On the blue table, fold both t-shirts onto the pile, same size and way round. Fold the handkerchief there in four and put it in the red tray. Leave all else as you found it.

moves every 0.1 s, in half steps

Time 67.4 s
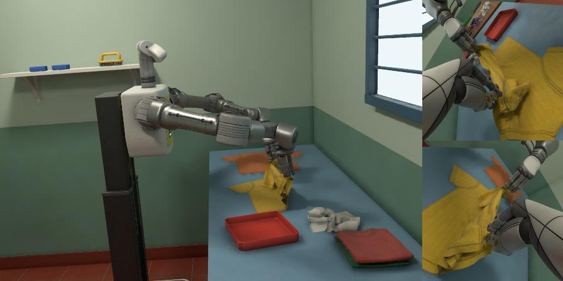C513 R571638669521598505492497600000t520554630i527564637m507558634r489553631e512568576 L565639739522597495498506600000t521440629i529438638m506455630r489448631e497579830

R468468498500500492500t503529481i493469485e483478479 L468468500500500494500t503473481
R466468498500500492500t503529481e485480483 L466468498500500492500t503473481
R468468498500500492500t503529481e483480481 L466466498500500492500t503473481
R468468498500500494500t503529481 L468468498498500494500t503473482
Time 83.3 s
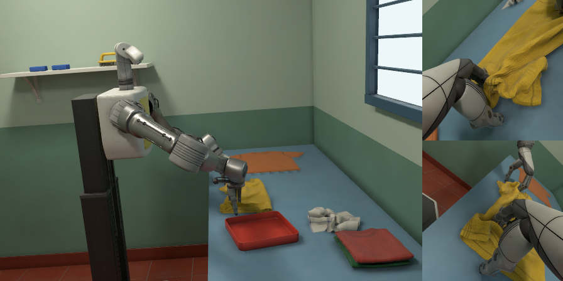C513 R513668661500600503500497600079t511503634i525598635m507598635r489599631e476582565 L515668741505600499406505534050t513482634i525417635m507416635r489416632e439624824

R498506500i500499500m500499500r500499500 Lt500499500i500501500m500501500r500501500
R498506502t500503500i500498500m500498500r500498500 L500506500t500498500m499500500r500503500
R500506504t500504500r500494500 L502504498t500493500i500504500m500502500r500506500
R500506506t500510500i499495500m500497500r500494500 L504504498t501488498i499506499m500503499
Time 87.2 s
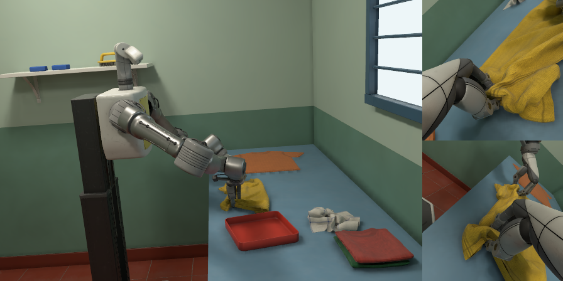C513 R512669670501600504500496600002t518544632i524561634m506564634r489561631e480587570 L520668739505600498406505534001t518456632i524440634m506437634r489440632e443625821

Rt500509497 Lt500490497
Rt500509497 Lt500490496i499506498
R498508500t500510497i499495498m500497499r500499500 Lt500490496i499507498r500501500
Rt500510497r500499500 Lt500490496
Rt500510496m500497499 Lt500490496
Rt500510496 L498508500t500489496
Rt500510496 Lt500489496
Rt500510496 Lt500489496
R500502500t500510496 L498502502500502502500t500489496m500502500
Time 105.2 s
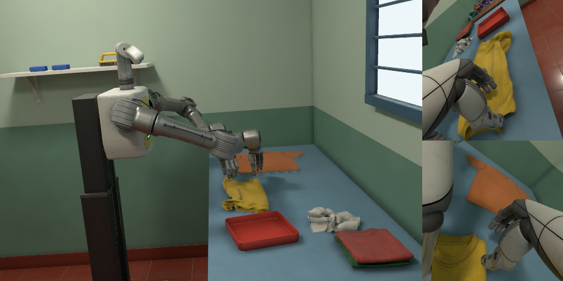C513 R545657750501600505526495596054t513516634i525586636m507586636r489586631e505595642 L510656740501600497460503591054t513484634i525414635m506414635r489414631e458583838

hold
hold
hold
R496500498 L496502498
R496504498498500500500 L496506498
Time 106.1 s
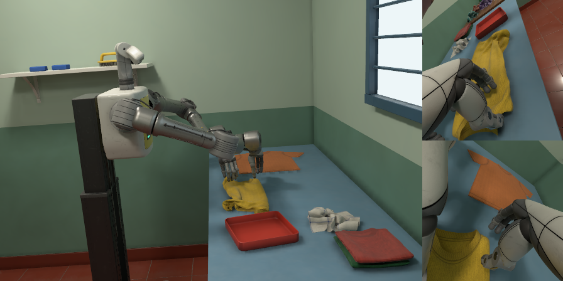C513 R545661749500600502526498597054t513516634i525586636m507586636r489586631e505596644 L509660740501600495461505592054t513484634i525414635m506414635r489414631e457585838

R496518496494498500500 L496522498496502498500
R496518496494500500500 L496520498496502498500
R496518496496500500500 L498518498
R496516498496498502500 L498516498
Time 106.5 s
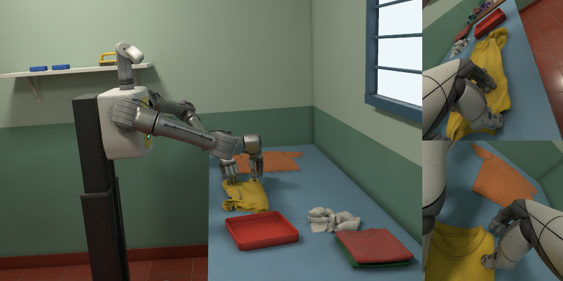C513 R544665749500600498525502597054t513516634i525586636m507586636r489586631e504597646 L509665740503600493462507592054t513484634i525414635m506414635r489414631e456588837

R498510498 L496512498498502500500
R498506498498500500500 L496508498
hold
L498500498
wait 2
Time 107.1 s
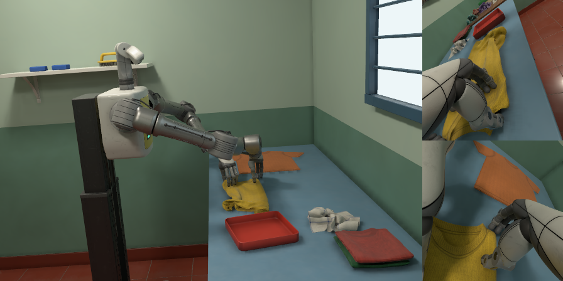C513 R544667749499600497524503597054t513516634i525586636m507586636r489586631e504597647 L509667740502600492463508592054t513484634i525414635m506414635r489414631e456589837

L498500498
R498500498 L498502498
R496502498 L498506498
R496502498 L498506498
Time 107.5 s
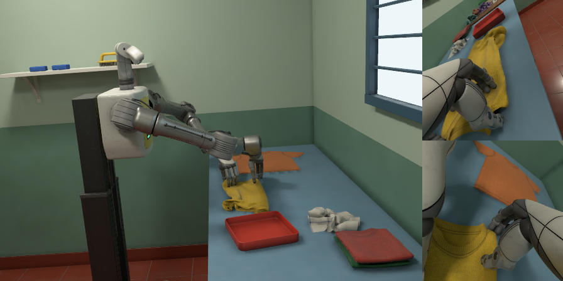C513 R544668749499600497524503597054t513516634i525586636m507586636r489586631e504597647 L509668739503600492463509592054t513484634i525414635m506414635r489414631e456589837

R498502498 L496506498
L496508498
R498502496t500503500i500497500m500497500r500498500 L498508498t500498501i500503500m500503501r500502500
R496502494t500506500i500496500r500494500 L498506496t500494500m500501500r500505500
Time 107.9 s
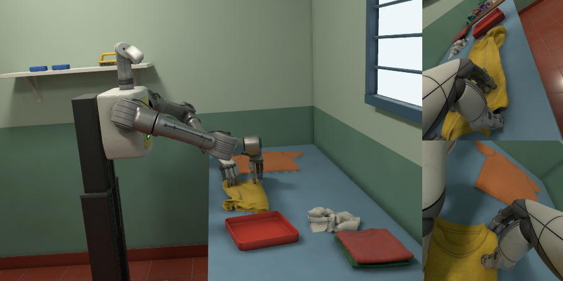C513 R544668748499600497524503597052t513517634i525585636m507585636r489585631e504598647 L509668739503600492463508593053t513484634i525415635m506415635r489415631e456590837

R496502494t501513499i500493499m500496499 L498506494t501487499i499507499m500503500r500505500
R496502494t501518497i499490498m500494498r500494500 L500506494t501480497i499510499m500504499r500505500
R496502492t501517497i499490498m500494499r500496500 L500506494t501482497m500505499r500504500
R496504492t501514497i500492499m500494499r500495500 L498504494t500488498i500509499m500505500r500505500
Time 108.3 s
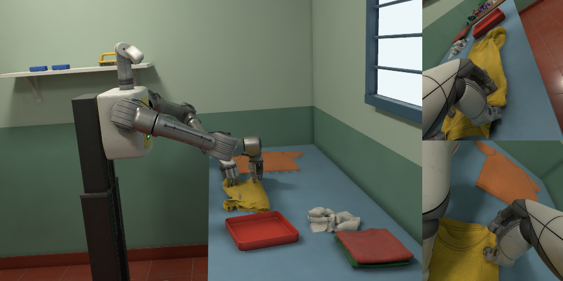C513 R544668747499600496525504597029t516531632i524575634m506578634r489578631e504598646 L510668738503600492463509592029t516466632i524423635m506420634r489421631e457591836

R496502494t500510498i500494499m500495500r500495500 L498504496t500493499i500508499m500505500r500505500
R496502494t500508499i500495500m500496500r500495500 L500506496t499495499i500508499m500505500r500505500
R496502494t500507499i500495500m500496500r500496500 L500506496t499495499i500507499m500505500r500505500
R496502494t500507499i500495500m500496500r500496500 L498506496t499495499i500507499m500504500r500504500
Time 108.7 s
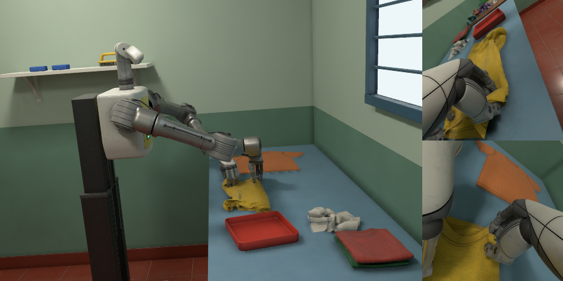C513 R544668746499600497524504597018t517537631i524570634m506573634r489572631e504598645 L510668737503600491463509592016t517460631i524429634m506426633r489427631e457591835

R496504494t500507499i500494499m500496500r500496500 L500508496t499496499i500506499m500504500r500504500
R496504494t500507499i499494499m500496500r500496500 L500508496t499496499i499506499r500503500
R496504492t500507498i499494498m500496499r500496500 L498506496t499497499m500503500r500503500
R496504492t500507498i499494499m500496500r500496500 L498506496t499497500i499505500m500502501
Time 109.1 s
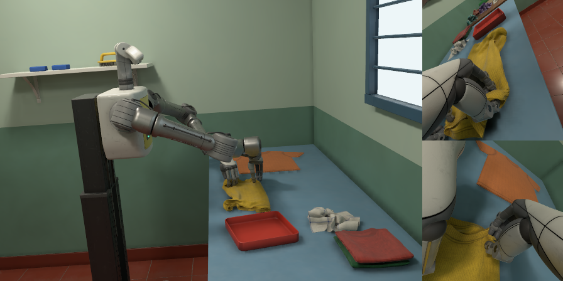C513 R544669745499600497524503597010t517541631i524567634m506568634r489568631e504598644 L510668736503600491463509592009t518457630i524433633m506431633r489431631e458592835

R496504492t500507498i500494499 L500508496t499497500m500502501r500502500
Rt499506498m500498500 L500508496t499497499r500502500
R494504492t500506499i500494499m500498500r500498500 L500508496t499495499i500504499m500502501r500503500
R494504492t500507498i499494498m500497499r500498500 L500506496t499495499i500504499
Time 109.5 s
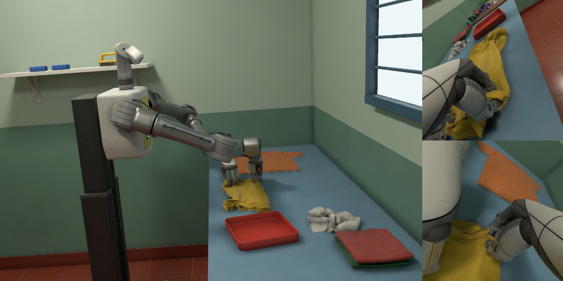C513 R543669744499600497524503597007t518543631i525565634m506566634r489565631e504599643 L511668735503600491463509592005t518457631i524437633m506434633r489434631e458593834

R497504490t500507498i499494498 L500508494t499495499m500501501
R497504490t500507498i499493498m500497499r500498500 L500508494t500494498i500504499m500501500r500502500
R497504490t500507498 L500506494t500493498m500501501
R496504492t500506498 L500508492t500493498
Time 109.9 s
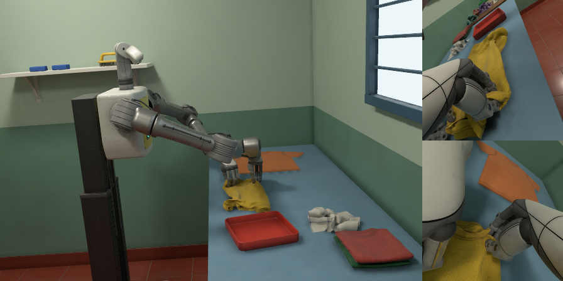C513 R543668743499600497524503597005t518544631i525565634m507565634r489563631e504599641 L511668734503600492463509592004t518457631i524438633m506436633r489437631e459593834

R496504492t500507498i499492498m500497499 Lt500493498i499504500
Rt500507498r500499500 L498506496t500492498m501500501r500501500
Rt500507498 Lt500492497
R498506496t500507498 Lt500491497i500505498m500501500r500501500
Rt500507498i499492498m500496500 Lt500491497m500502500r500501500
Rt500507497m500496499 Lt500491497
R498504496t500508497i499492498r500499500 L498508498t500491497i499505499
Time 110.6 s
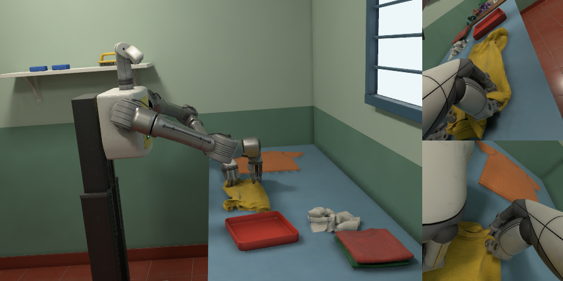C513 R543668743499600497524503597004t518544632i525564635m507564634r489561631e504599640 L511668734503600492463509592003t517457632i524439634m506437633r489439631e459594833

Rt500508497i499491497m499496498 Lt500491497
Rt500508498 Lt500491497
Rt500509497r500499500 Lt500490497r500501500
Rt500509497m500496499 Lt500490496
R498500494t500509497 L498504498t500490496i500505498
R498490494t500509497 L498494498t500490496m500502500
R499476490t500509497 L498480494502498498500t500490497
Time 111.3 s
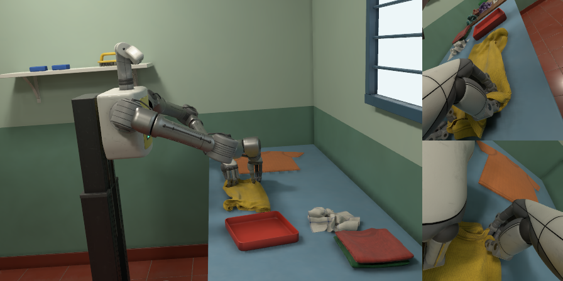C513 R543668742499600497524503597004t518544632i525564635m506564635r489560631e504598640 L511667734503600492463509592003t518457632i525439634m506437634r489439631e460593833

R499462486t500509497r500499500 L499464490t500490497
R497450480t500509497 L497452484504500500500t500490497
R498444472t500510496m500495498 L498446474t500490496i499506498r500501500
R498442462t500510496 L498446464504500502500t500490496m500503499
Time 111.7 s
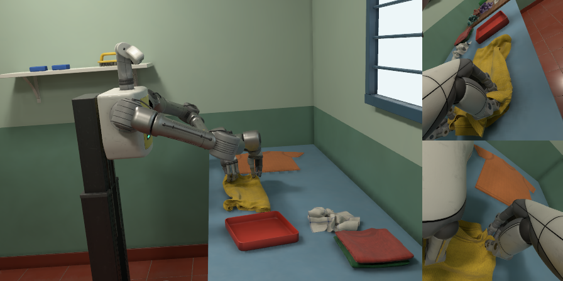C513 R543659738499600497525503597004t518544632i525564635m506564635r489559631e506594634 L511659731503600494462507592003t518456632i525438634m506436634r489440631e462591833

R499442454502500500500t500510496i499491497 L499448456506500502500t500490496i499507498
R499446448t500510497 L497450452t500490497
R499448446502500500500t500510497 L497452448504500502500t500490497
R497448444t500510496 L497452448504500502500t500489496
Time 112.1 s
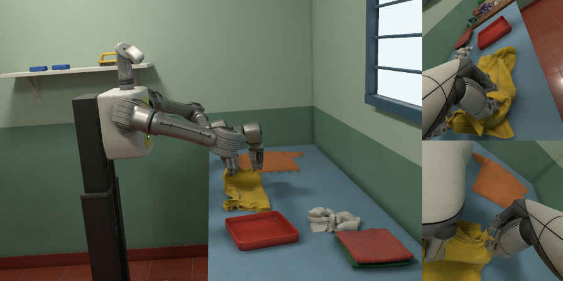C513 R543647728500600498525502597003t518544632i525563635m506564635r489559631e507588622 L512648721501600497462503592003t518456632i525438634m507437634r489440631e470589828

R497448444502498500500t500511496r500499500 L497450448506500500500t500489496m500504499r500501500
R497446446t500511496e497464448 L497450448t501489496i499508498
R499446448t500511496e497460452 L499450450504500502500t501489496
R499446450t500511496e495460454 L499448454t501489496
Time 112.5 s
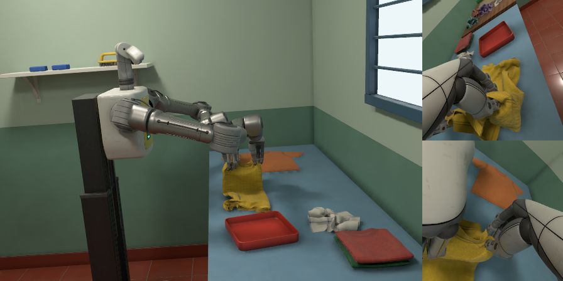C513 R543636717500600499524501597003t518544632i525563635m506564635r489558631e506581611 L512638711500600500462500592003t517457633i525439635m507437635r489441631e481587820

R499448450500500502500t500511496e493462455 L497448454t501488496m500504499r500501500
R497446450t500511496 L497448454t501488496
R497446448t500511496 L497448452t501487496
R497448448t500511496 L497448452t501487495i498508497m499505498r500501500
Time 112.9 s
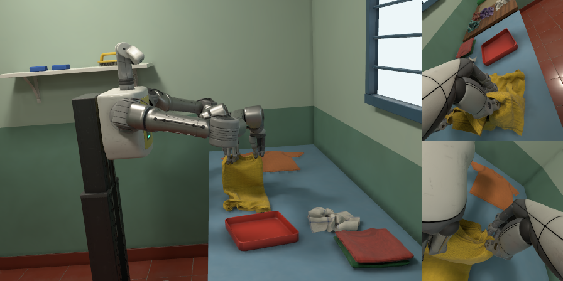C513 R544625706500600500524500597003t518544632i525563635m506564635r489558631e504573601 L512627701500600501462499593002t517457633i525439635m507437635r489442631e489583811

R499448450500500500500t500511496 L497448452t501487495i498509497
R499446450t500511496 L499446454t501487495r500501500
R499446452t500511496 L499446454t501487495
R497446454t500511496 L499446456t501487495
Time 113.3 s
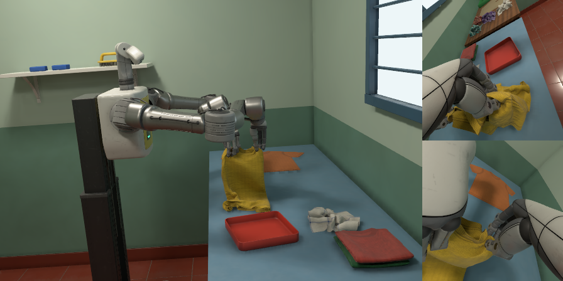C513 R544614695500600500524500597003t518544632i525563635m506564635r489558631e501566592 L512616691500600501462499593002t517457633i524439635m506438635r489443631e497577802

R499446454t500511496 L499446458t501487495
R499444456t500511496 L498444462t501487495
R498442460t500511496 L498442464t501487495
R500440460t500511496 L498442464t501487495
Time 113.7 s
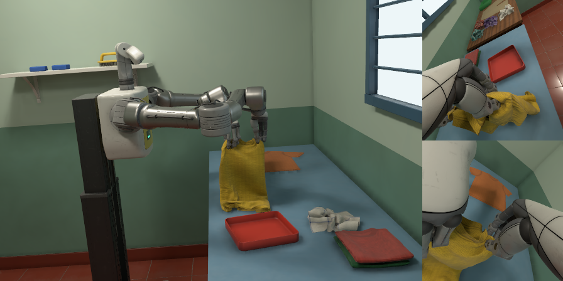C513 R544602686500600500524500597003t518544632i525563635m506564635r489558631e497559585 L512605683500600501462499593002t517457633i524439635m506438635r489443631e503569793

R502438460t500511496 L500438464t501487495e518454465
R504436460t500511496 L504434464t501487495e518448463
R508434460t500511496e487466485 L508434464t501487495
R510436461t500511496e489468489 L510434467t501487495
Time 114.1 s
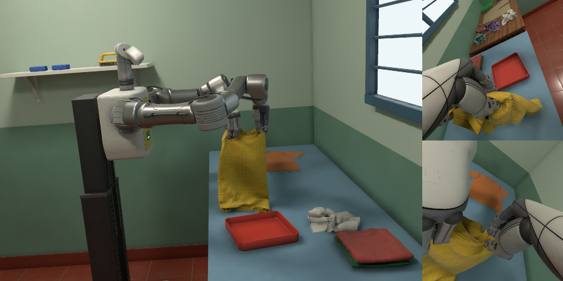C513 R546590677500600500524500597003t518544632i525563635m506564635r489558631e494552580 L513592675499600501462499593002t517457633i524439635m506438635r489443631e507558785

R514430465t500511496e492462496 L514430471498500498500t501487495
R514440473t500511496 L513440477t501487495
R517438485t500511496 L517438485t501487495
R520444493t500511496 L520444493t501487495
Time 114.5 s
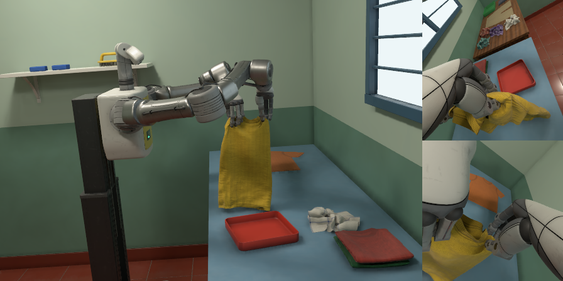C513 R549576671500600500524500597003t518544632i525563635m506564635r489558631e492544580 L517578669500600500462500593002t517457633i524439635m506438635r489443631e508549779

R526448500t500511496 L526448500t501487495
R534450504t500511496 L534452506t501487495
R542454506t500511496 L542452508t501487495
R550456509t500511496 L549456511t501487495
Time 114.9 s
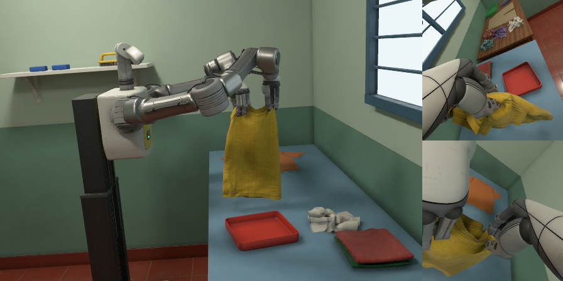C513 R557566671500600500524500597003t518544632i525563635m506564635r489558631e496540586 L525568669500600500462500593002t517457633i524439635m506438635r489443631e508543778

R557458511t500511496 L557458515t501487495
R559462516t500511496 L559460518t501487495
R557466519t500511496 L557466519t501487495
R549474519t500511496e526480564 L549474519t501487495
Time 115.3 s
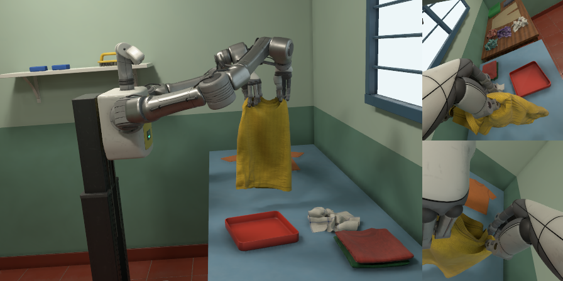C513 R570558674499600500524500597003t518544632i525563635m506564635r489558631e502537598 L537560673500600500462500593002t517457633i524439635m506438635r489443631e508539777

R535480516t500511496 L535480516t501487495
R519488511t500511496 L521488511t501487495
R506494504t500511496 L508494506t501487495
Rt500511496 Lt501487495
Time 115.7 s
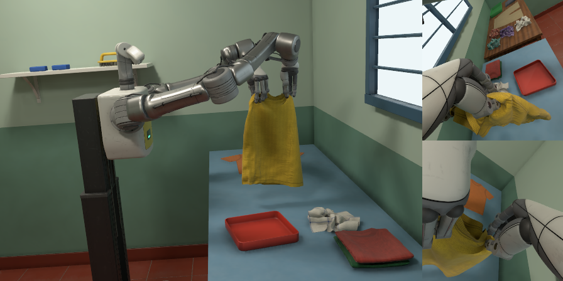C513 R575555676499600500524501597003t518544632i525563635m506564635r489558631e504534605 L543558675500600500462500593002t517457633i524439635m506438635r489443631e508539777

Rt500511496 Lt501487495
Rt500511496 Lt501487495
Rt500511496 Lt501487495
Rt500511496 Lt501487495
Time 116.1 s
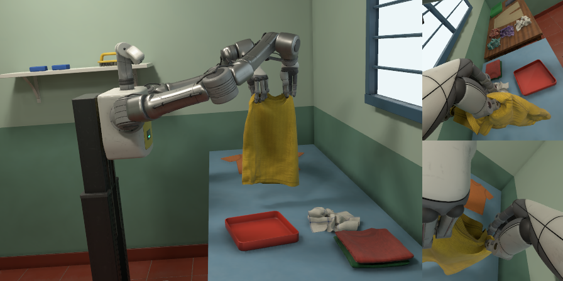C513 R575555676500600500524500597003t518544632i525563635m506564635r489558631e504534605 L543558675500600500462500593002t517457633i524439635m506438635r489443631e508539777

R498498504t500511496 L496498504t501487495
Rt500511496 Lt501487495
R496498504t500511496 Lt501487495
Rt500511496 Lt501487495
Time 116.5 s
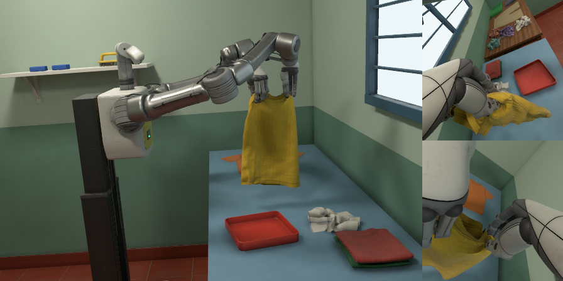C513 R576555676500600500524500597003t518544632i525563635m506564635r489558631e504534605 L543558676500600500462500593002t517457633i524439635m506438635r489443631e508539777

Rt500511496 Lt501487495
Rt500511496 Lt501487495
Rt500511496 Lt501487495
Rt500511496 Lt501487495
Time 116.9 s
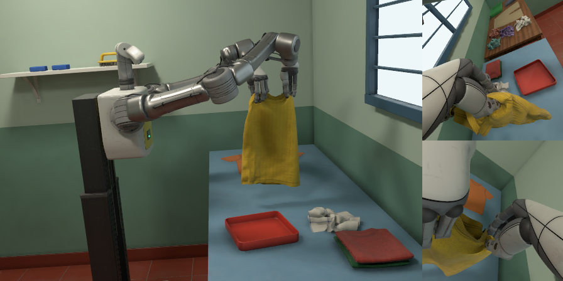C513 R575555676500600500524500597003t518544632i525563635m506564635r489558631e504534605 L543558675500600500462500593002t517457633i524439635m506438635r489443631e508539777

Rt500511496 Lt501487495
Rt500511496 Lt501487495
Rt500511496 Lt501487495
Rt500511496 Lt501487495
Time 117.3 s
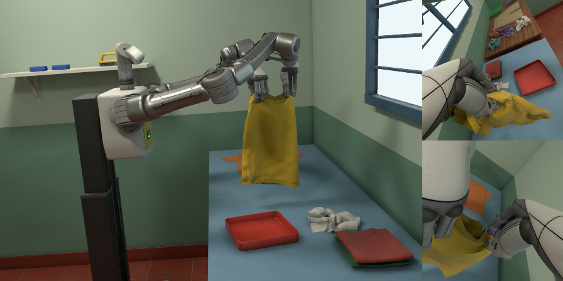C513 R575555676500600500524500597003t518544632i525563635m506564635r489558631e504534605 L543558675500600500462500593002t517457633i524439635m506438635r489443631e508539777

Rt500511496 Lt501487495
Rt500511496 Lt501487495
Rt500511496 Lt501487495
Rt500511496 Lt501487495
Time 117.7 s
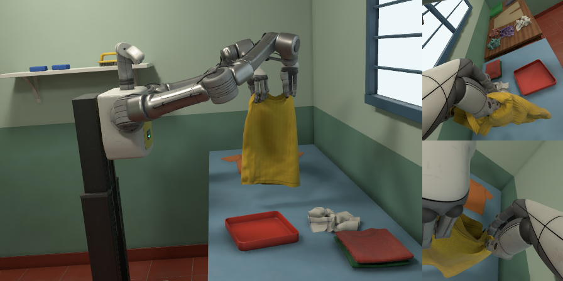C513 R575555676500600500524500597003t518544632i525563635m506564635r489558631e504534605 L543558675500600500462500593002t517457633i524439635m506438635r489443631e508539777

Rt500511496 Lt501487495 B503506500
Rt500511496 Lt501487495 B508519500
Rt500511496 Lt501487495 B514534499
Rt500511496 Lt501487495 B519545499
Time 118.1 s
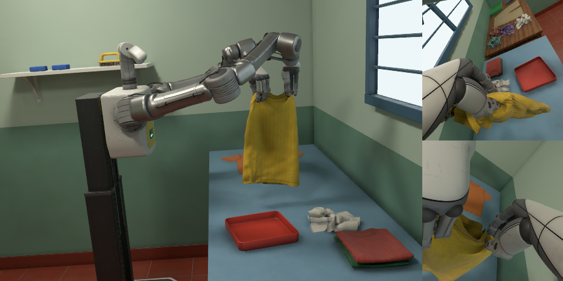C513 R579555684500600500524500597003t518544632i525563635m506564635r489558631e507534613 L547558683500600501462499593002t517457633i524439635m506438635r489443631e511539784

Rt500511496 Lt501487495 B521548500
Rt500511496 Lt501487495 B519544500
Rt500511496 Lt501487495 B514534500
Rt500511496 Lt501487495 B508519500
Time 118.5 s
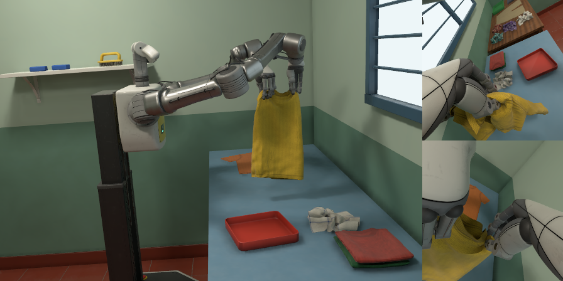C513 R587556705499600499524501597003t518544632i525563635m506564635r489558631e515534631 L555558704500600499462501593002t517457633i524439635m506438635r489443631e518539802

Rt500511496 Lt501487495
Rt500511496 Lt501487495
Rt500511496 L496498496502500500500t501487495
Rt500511496 Lt501487495
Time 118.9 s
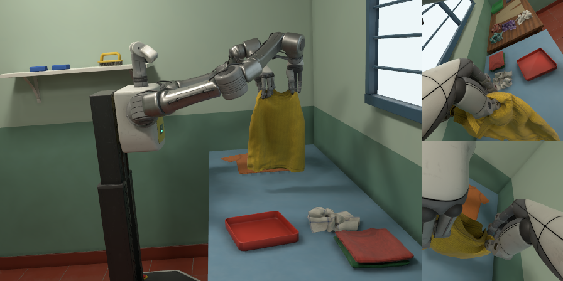C513 R586555702500600500524500597003t518544632i525563635m506564635r489558631e515534631 L554557701500600501462499593002t517457633i524439635m506438635r489443631e519538803

Rt500511496 Lt501487495
Rt500511496 Lt501487495
Rt500511496 Lt501487495
Rt500511496 L494498496t501487495
